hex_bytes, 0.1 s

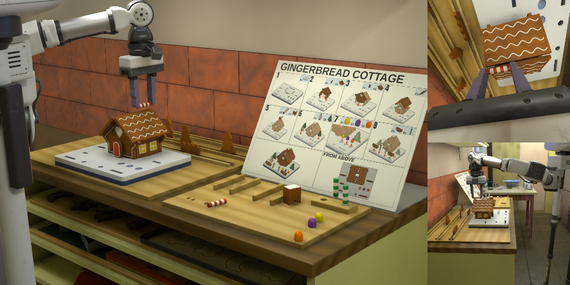R -190 346 1734, 0 100 0, -69 0 -72, 42. Base. Camera 1360, -1 26 97, 100 2 0

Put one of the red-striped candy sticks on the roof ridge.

80080081A800800800B2A800800800
